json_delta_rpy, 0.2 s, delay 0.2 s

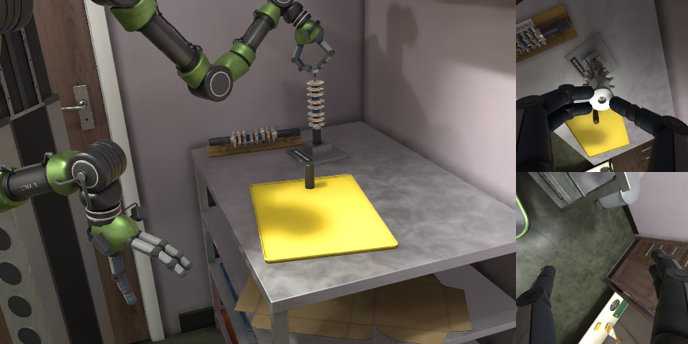R 304 -238 904, 57 -6 -82, 82 -7 57, 126, tips 0 -75 146, 12 74 147, -12 74 147. L 487 651 1086, 13 1 -99, 99 -6 13, 19, tips 0 17 128, 12 -18 130, -12 -19 131. Base. Camera 699 -939 1435, -24 89 -39, 97 22 -7

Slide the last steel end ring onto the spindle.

{"left": {"position": {"x": 0.0, "y": 0.0, "z": -10.4}, "grip": 0.03}}
